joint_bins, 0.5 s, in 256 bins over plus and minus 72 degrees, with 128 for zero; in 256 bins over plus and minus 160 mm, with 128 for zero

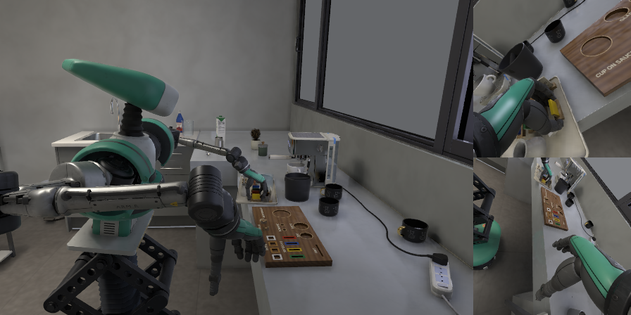R joints 70 116 -57 113 136 -74 -63, 330 -425 1041, 0 0 -100, 51 86 0, 96, tips 15 -12 123, 21 106 124, 4 106 125, -13 107 122, -28 104 102. L joints 12 84 -17 115 63 -46 32, 486 354 870, 1 -6 -100, -100 7 -1, 38, tips 15 -13 125, 21 -69 126, 4 -63 124, -12 -72 122, -28 -61 109. Torso joints 235. Base. Camera 307 -934 1395, 6 97 -25, 100 -6 1

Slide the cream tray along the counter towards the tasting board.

128 128 128 127 128 128 127 255 128 128 128 128 128 128 128 128 128 128 128 128 128 128 128 129 127 128 128 127 126 128 61 128 128 128 128 128 128 128 128 128 128 128 128 128 128 128 128 128 127 128
